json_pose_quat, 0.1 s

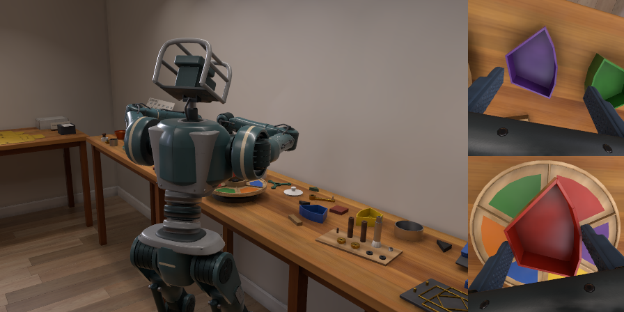R 415 55 1008, 0 -1 -100, 25 97 -1, 85. L 538 282 972, 0 0 -100, 49 87 0, 101. Base. Camera -1247 -729 1530, 88 40 -25, 41 -91 0
{"right": {"position": [0.415, 0.055, 1.008], "rotation": [0.002, 0.124, 0.992, -0.004], "gripper": 0.085}, "left": {"position": [0.538, 0.282, 0.972], "rotation": [0.002, -0.255, -0.967, -0.001], "gripper": 0.101}, "base": [0.000, 0.000, 0.000]}

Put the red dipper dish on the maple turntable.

{"right": {"position": [0.418, 0.082, 1.011], "rotation": [0.003, -0.056, 0.998, -0.004], "gripper": 0.075}}
